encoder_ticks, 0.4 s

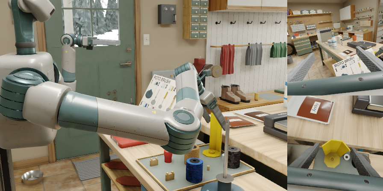R joints 75 18 -66 96 -134 90 55, 751 -13 138, 57 12 -81, 22 -98 0, 96. L joints 13 55 66 131 -87 88 7, 418 523 440, 96 -28 -7, -28 -96 2, 128. Torso joints 622. Base. Camera 237 -1045 511, 20 95 -22, 98 -21 -1
2903,2251,1293,3140,529,3077,2672,96,2200,2673,2804,3534,1057,3044,2130,128,622,0,0,2048

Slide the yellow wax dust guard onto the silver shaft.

2900,2250,1292,3138,525,3072,2671,96,2200,2673,2805,3534,1057,3044,2130,128,622,0,0,2048
